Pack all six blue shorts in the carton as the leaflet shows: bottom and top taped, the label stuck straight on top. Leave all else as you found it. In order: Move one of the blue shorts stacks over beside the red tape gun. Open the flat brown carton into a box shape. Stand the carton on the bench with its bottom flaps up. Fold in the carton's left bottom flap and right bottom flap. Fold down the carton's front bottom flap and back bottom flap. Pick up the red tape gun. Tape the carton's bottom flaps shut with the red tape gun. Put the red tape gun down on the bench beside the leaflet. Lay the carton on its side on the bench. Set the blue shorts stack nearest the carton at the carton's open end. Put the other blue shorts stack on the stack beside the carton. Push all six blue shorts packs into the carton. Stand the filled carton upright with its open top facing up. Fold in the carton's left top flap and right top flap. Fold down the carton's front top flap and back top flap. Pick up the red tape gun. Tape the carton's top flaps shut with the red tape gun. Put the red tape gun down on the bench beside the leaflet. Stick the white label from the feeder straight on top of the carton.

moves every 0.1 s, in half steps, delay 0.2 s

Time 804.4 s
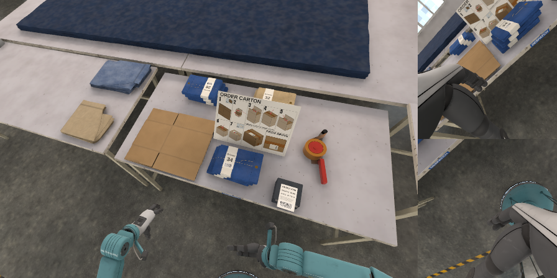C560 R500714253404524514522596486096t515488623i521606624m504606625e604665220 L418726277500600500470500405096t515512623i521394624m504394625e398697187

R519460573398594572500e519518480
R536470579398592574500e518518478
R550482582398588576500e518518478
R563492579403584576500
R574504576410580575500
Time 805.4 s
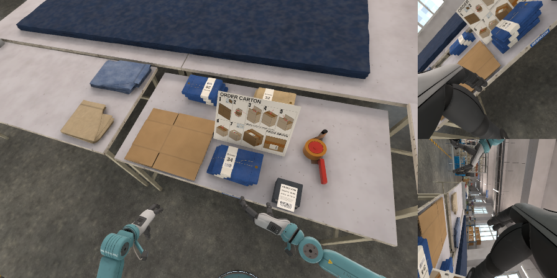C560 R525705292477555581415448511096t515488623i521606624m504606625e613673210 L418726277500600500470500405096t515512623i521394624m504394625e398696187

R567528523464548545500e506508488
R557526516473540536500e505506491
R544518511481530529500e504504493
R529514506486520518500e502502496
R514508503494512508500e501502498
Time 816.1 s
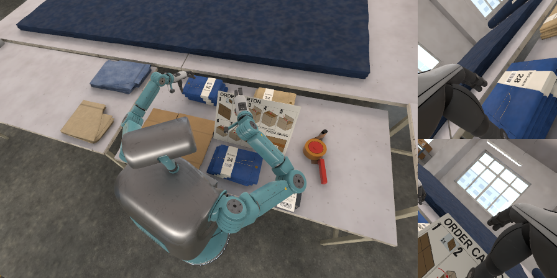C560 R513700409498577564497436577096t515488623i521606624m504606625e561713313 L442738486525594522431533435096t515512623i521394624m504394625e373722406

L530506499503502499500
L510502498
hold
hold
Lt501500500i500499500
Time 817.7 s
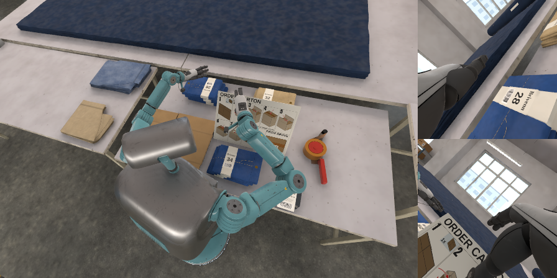C560 R513700409498577564497436577096t515488623i521606624m504606625e561713313 L455739489528593525430537439028t557397574i526361602m504347602e384723408

L499566502
L499590502
L499596502i501496496
L500588500
L498570499
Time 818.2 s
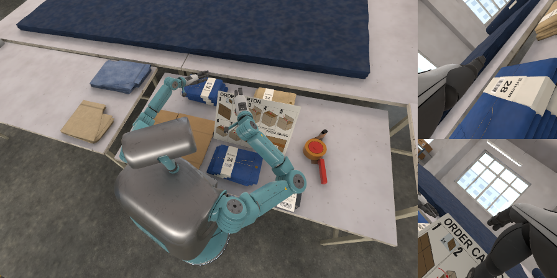C560 R513700409498577564497436577096t515488623i521606624m504606625e561713313 L455752490528593524430537439027t555396575i526362604m504346602e384728406

L498552499i500497496
L496538500i500498498
L487536498i500499499
L468532497m501502503
L446528495i500501501
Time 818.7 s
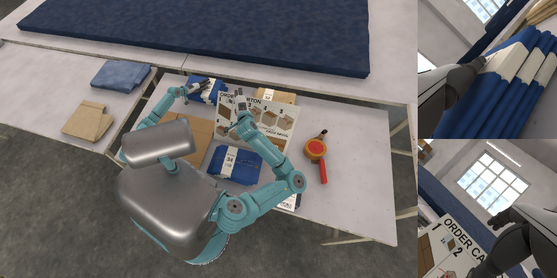C560 R513700408498577564497436577096t515488623i521606624m504606625e561713313 L455769490529592526431539439032t555396575i527355595m504344599e387733403

L424522495i499501501
L409518494m499506507
L400518494i498502502m498507508
L398518493i498503503m498507508
L398516493t499501502i497503503m498508508
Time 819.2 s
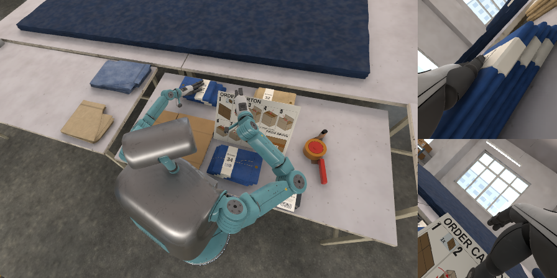C560 R514700408498577564497436577096t515488623i521606624m504606625e561713313 L439771489530592526431540440033t556396573i528353593m506343598e375733399

L398516493i497504504
L401516492t498500502i497504504m498508508
L405514492t498500502i497503502m498506507
L420508493494498504500i497502501m498507508
L437496495i497502500
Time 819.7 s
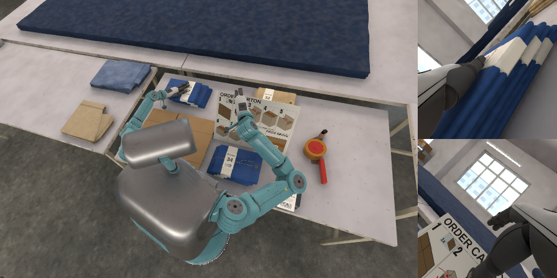C560 R514700408498577564497436577096t515488623i521606624m504606625e561713313 L415770487530592527431540440031t556396574i528355595m505345599e362731393

L460476495t499500501i497501499m499507508
L479454498i498500498m499508509
L493428501t501500499i501500500m499507507
R500500500 L499410502t502500499m500498499
L500402500i502501503m501494494e470448510
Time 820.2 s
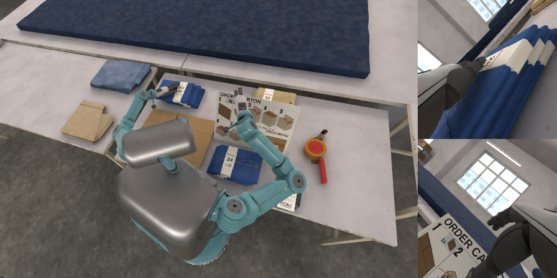C560 R513700409498577564497436577096t515488623i521606624m504606625e561713313 L404765486529593525431538439028t555396576i525356595m504351606e356727392

L500406500t500500499i501501502
L501428498t500500499m501497496
L501456498t499500500m500497496
L500480500
hold
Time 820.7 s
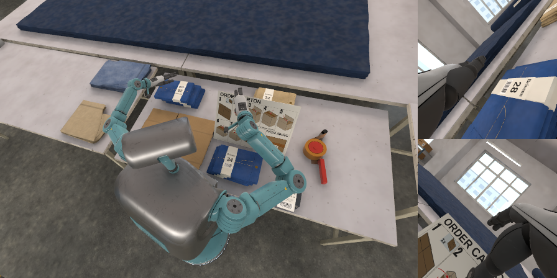C560 R513700409498577564497436577096t515488623i521606624m504606625e561713313 L404741486528593525431537438028t556396574i527357597m504349606e350715394

L500500500
hold
Lt501500500
Lt512509505i499505506m500498497
Lt523535522i497517517m500509508
Lt512565539i496526522m500529517
Lt476587544i496527518m500535516
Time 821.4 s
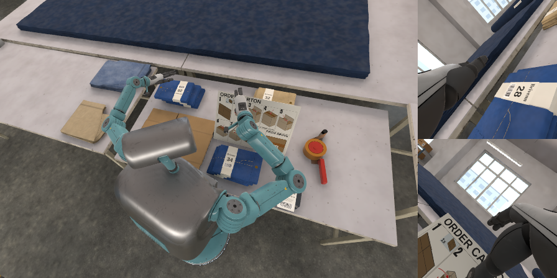C560 R513700409498577564497436577096t515488623i521606624m504606625e561713313 L403739486528593525431537438031t562401578i526360600m504350607e350714395

Lt445582530i497518511m500532509
Lt451554511i499511505
Lt468527499m500508500
Lt487512497
Rt500501500i500499500m500499500 Lt492500500i500502501m500502500
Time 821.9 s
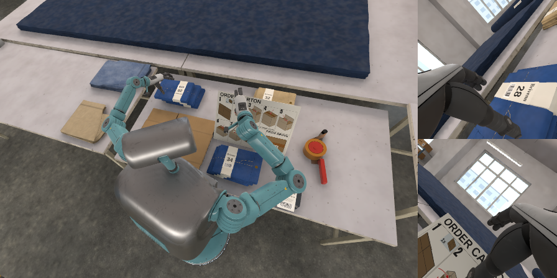C560 R513700409498577564497436577096t515488623i521606624m504606625e561713313 L403740486528593525431537438096t523507625i521393624m504393625e350714395

Rt500506501i500494501m500493500 L500490500t496492500i500507501m500506500
Rt500511501i500489501m500488500 L500476500t498486500i500512501m500512500
Rt500515501i500486501m500488500 L500450500t499488500i500512501m500512500
Rt500513500i500488500m500488500 L500424500t499495500i500512500m500512500
Rt500505500i500497500m500498500 L500406500t500495500i500505500m500505500
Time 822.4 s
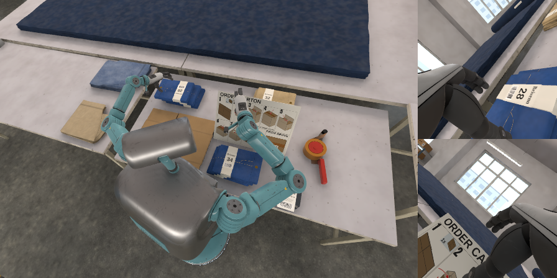C560 R513700409498577564497436577081t515499624i521594626m504595625e561713313 L404734486528593525431537438078t516498624i521405625m504405625e349712395

Rt500501500m500499500 L500404500i500504500m500505500
Rt500502500i500498500m500496500 L500422500t500495500m500501500
Rt500514500i500492500 L500450500t499500500i500501500
Rt500501500i500501500m500499500 L499474502t500497500i500502500m500501500
Rt500499500i500499500m500499500 Lt501490500i500506500m500504500
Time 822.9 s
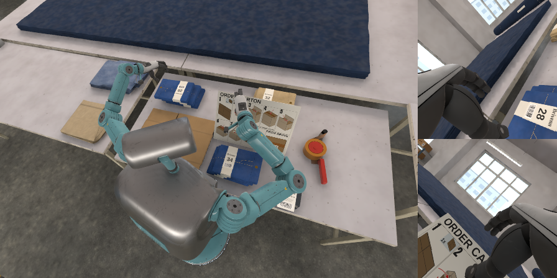C560 R513700409498577564497436577064t515508624i521587626m504588625e561713313 L404713486528593525431537438065t515492624i521412626m504411625e350704399

Rm500499500 Lt501500500i499500500m500501500
Lt500503500i500499500m500501500
Li500498500
B497505503
B491516509
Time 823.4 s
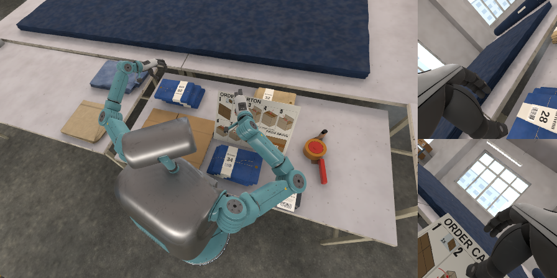C560 R513700409498577564497436577064t515508625i521586626m504587625e561713313 L403712486528593524431537438062t515491624i521414626m504413625e350704399

B484529517
B478539523
B474546526
B473547526
B476542524
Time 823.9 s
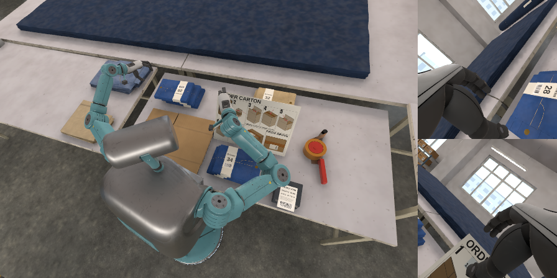C560 R490700414494577564493436576064t515507625i521586626m504587625e547713320 L376712485526593526434537434064t515492624i521414626m504413625e332703396

L503500499 B481534520
B488522513
B495509506
B501508505
B505520510
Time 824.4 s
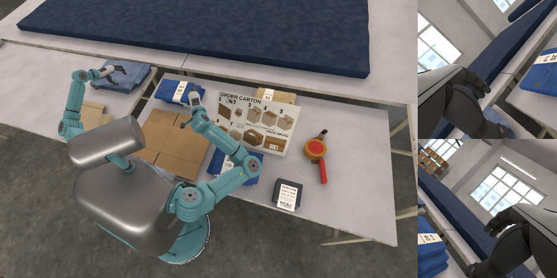C560 R458700419490577563487436576064t515507625i521586626m504587625e519713331 L339712481525593528440538430064t515492624i521414626m504413625e298704388

B507536517
B508548523
B508553526
B508552525
B507547522
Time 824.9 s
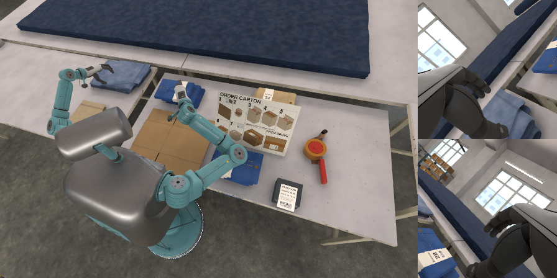C560 R437700432486577562482436575064t515507625i521586626m504587625e505713345 L315712487523593530444537426064t515492624i521414626m504413625e282704391

B505536518
B503522511
hold
hold
hold
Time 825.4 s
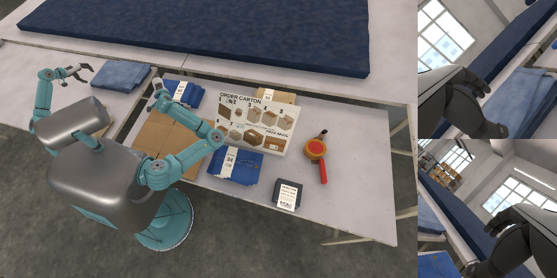C560 R410700446482577561477436573064t515507625i521586626m504587625e481713366 L284712493521593531449537423064t515492624i521414626m504413625e256704395

hold
hold
hold
hold
hold
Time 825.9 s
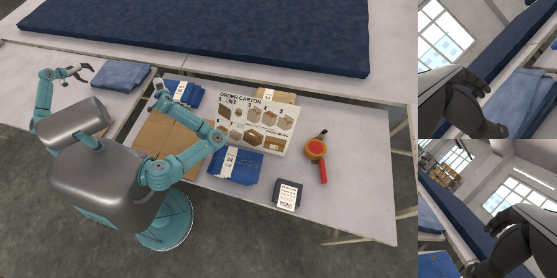C560 R412700445482577561478436573064t515507625i521586626m504587625e482713365 L286712492521593531449537423064t515492624i521414626m504413625e256704395

R506506505497502501500 L504486504496498498500
R517516511494506504500 L517476511493496496500
R539540524484514505500 L547488522482490491500
R561560538476520508500 L578510533472486488500
R573570546470524510500 L602530538469484486500
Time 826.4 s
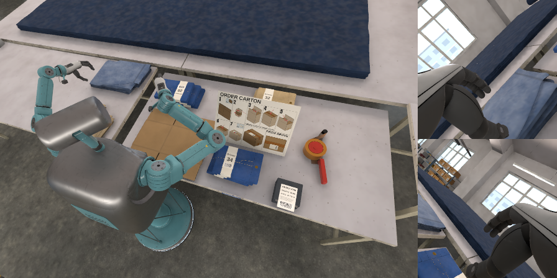C560 R414702447482579559481438576064t515507625i521586626m504587625e482714365 L288709494522594528451535420064t515492624i521414626m504413625e258703397

R575572547470524510500 L614546536470486489500
R570570544472524511500 L618554528472488493500
R566568542473524509500 L621554523477488497500
R564564542473522509500 L623552518480490499500
R562562541476522508500 L628548513484492501500
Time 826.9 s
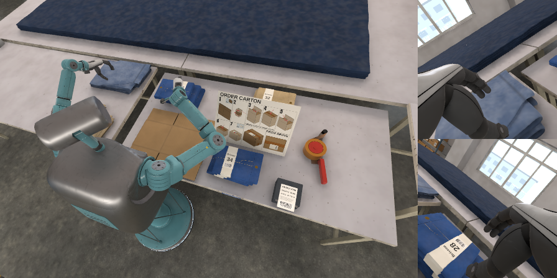C560 R433721458485590540504460592064t515507625i521586626m504587625e482716363 L317719502529596505465515408064t515492624i521414626m504413625e275706413

R561560538476522508500e487492516 L629546507487492504500
R561560538476520508500e485488521 L629546503490492506500
R561558538478520507500 L626550499495492506500
R557556538478520507500 L624554498498494508500
R553552533478518507500 L612560496500494509500
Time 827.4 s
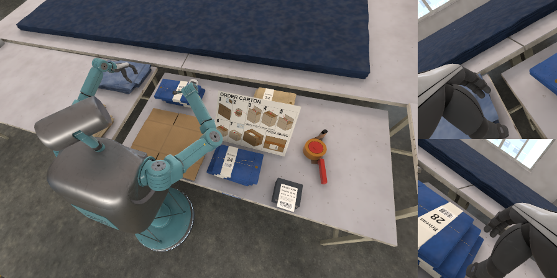C560 R450738468484596521524483596064t515507625i521586626m504587625e478715368 L351732503526596494472502404064t515492624i521414626m504413625e296709422

R546544528481516506500 L597564495501496507500
R531530518489510504500 L564558494
R515514510496506500500 L531546496501498503500
R505506503 L508526497
hold
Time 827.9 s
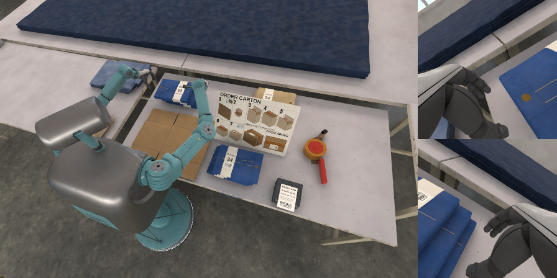C560 R461750474480598508537500593064t515507625i521586626m504587625e470711376 L375749502520598495476500403064t515492624i521414626m504413625e316714424

hold
hold
R500510500 L502510501
R500522500 L502522501
R497540501 L504540500
R496554500 L504554500
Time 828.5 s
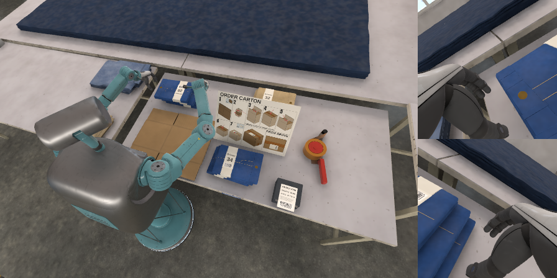C560 R461751475481598508538500593064t515507625i521586626m504587625e470711376 L375751502520598495476500403064t515492624i521414626m504413625e317715424

R496560500 L505562498
R496556503 L508556497
R496544503 L511544496
R496532500 L513532497
R496518500 L519518494
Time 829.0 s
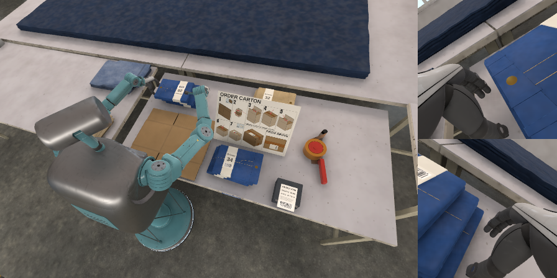C560 R460764475481598508538500593064t515507625i521586626m504587625e466717376 L377764502520598495476500403064t515492624i521414626m504413625e319720421

R496508503 L522508491
R496504503 L527504491e511496501
L530502490e513496502
R497500501 L530500490e516498499
R496500500 L532500489
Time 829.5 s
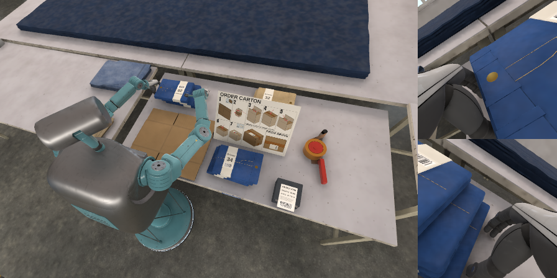C560 R459769475481598508538500593064t515507625i521586626m504587625e464718376 L382769500520598495477500403064t515492624i521414626m504413625e323721421

R495500502 L530500490
L530500490
R496500503 L530500490
R495500502 L532500489t500501500
R492500503 L530500490m499500501
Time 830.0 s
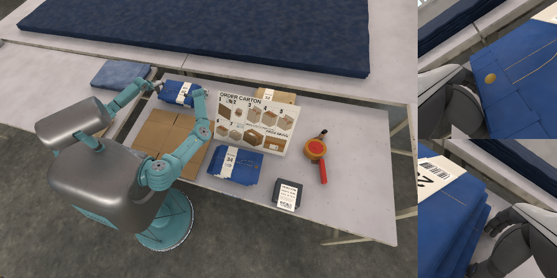C560 R458769475481598508538500593064t515507624i521586626m504586625e464718376 L390769498520598495477500403064t515492624i521414626m504414625e328720420

R489500504 L528500489i501500500
R484500505t502500500i501501500 L525500490
R479500505t503500500 L523502494
R474500507t504500500 L524500492
R469498509t506499500 L528500489i502500500m501500500
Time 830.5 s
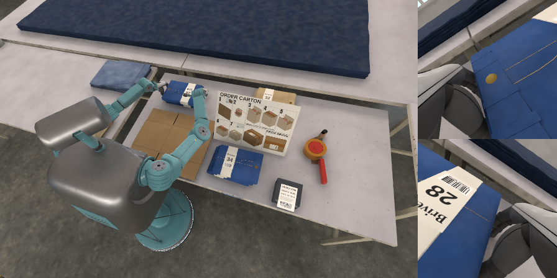C560 R457769476482598508538500592064t512507624i520586625m504587625e463718377 L397769496520598495477500403064t514493624i520414625m503414626e332720420

R468492511501498503500 L530494490t505500500
R465486511t509499501i503500500 L530486490t507500500
R466472510t510499501 L530474489t509501501
R469462509t511499501i504500500 L529462488t510501501i504501500
R470462510t512499501 L529462488t511501501
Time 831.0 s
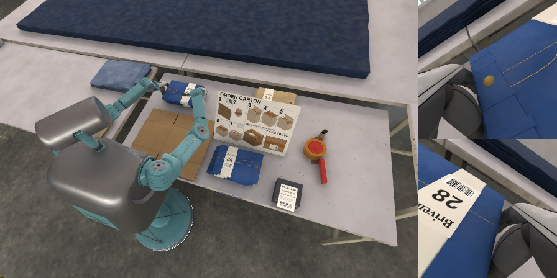C560 R456768476481598507539501592063t510508624i518586625m504587625e462718377 L398768495519598495478499402064t510492624i518413625m504414626e334719420

R470472510t513499500 L526472489t512501500i505501500
R470480507t514499500i505500500 L525482490t513502500
R471486508t515499500 Lt513502500i506502500
Ri505499500 Lt513502500
Rt514498500i505499500 Lt513502500i506502500
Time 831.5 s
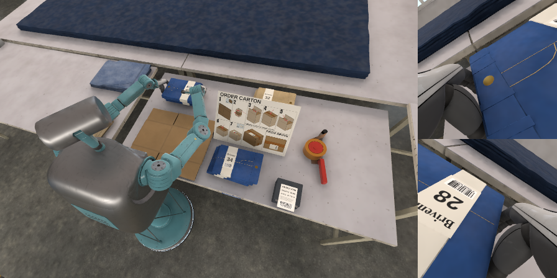C560 R455763477481598507539501592063t511508624i519587625m504587625e463716378 L399763495520598494478499403064t511492624i519413625m504414626e334718420

R471488508t515499500 L523488489t513501500
R472472506e498486508 L523472489t513501500
R472450506e503478508 L523450489i504501501
R474414507e504466511 L525414490i504501501
R474386507e503454515 L522384491t512501501
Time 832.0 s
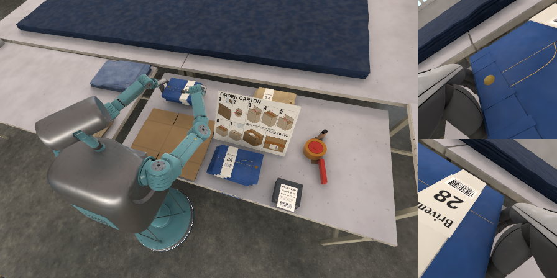C560 R455762477481598507539501592064t514507624i522586625m504587625e464715378 L399762495519598494477499403064t514493624i522414625m504414626e333717421

R474364507i503501501e502440519 L522364491t513501500
R474358507e495432522 L522358489i503501500
R477354506t513500501 L522356489t512500500
R475356505i502500500 L522356489t512500500i502501500
R475356505 L521354490
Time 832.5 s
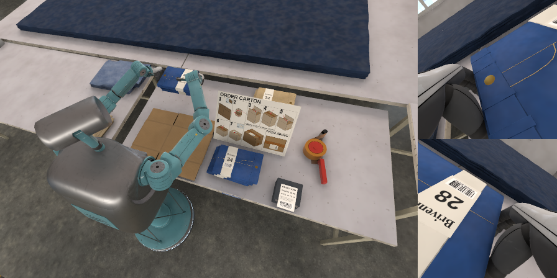C560 R455734477481598507539501592064t515507624i522586626m504587625e467703380 L399734495520598495477499403065t515493624i523414626m504414626e333706425

R476356503t508500500i501502500 L519356489
R476360503t503506500i499498500m500498500 L519362489i502501500
R479372503t502512500i499494500m500496500 L517372488i501501500
R480402503t503515499i500490499m500494499 L517400488503502499500
R481434502t505511499i501491499m500497499 L514434489t511499500i501501500
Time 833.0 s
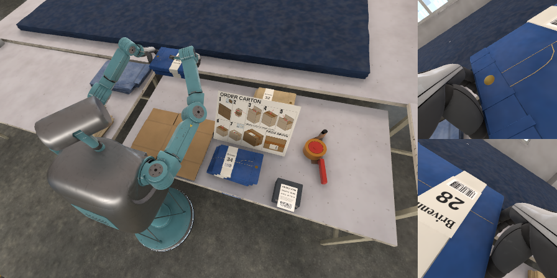C560 R454699477480598507538501592063t513508625i521587626m504586625e461682385 L400699495520598494477499403065t516493624i522414625m504414626e340683426

R480464503t505505500i502493500m500500499 L515466492t510499500
Rt505500500i502496500m500502500
Rt505497501i502497501m500503501 L513490491
Rt506497501i502498501 Lt509498500
Rt506496501i502499501 L513492491
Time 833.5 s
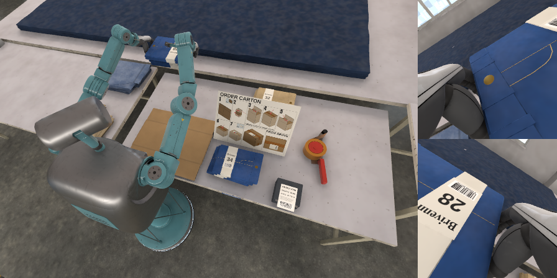C560 R454685477480598507539501592054t509515624i519585625m504582624e454669385 L400685495520598495477499403065t516494624i521414625m504414626e345670422

Ri503499500m500501500 B499498500
Rt506497501m500501500 Lt508498500 B498495501
Ri503499500 Li501500500 B497491501
Rt506497500m500501500 B496488501
Rt506497500 Lt508498500 B495485502
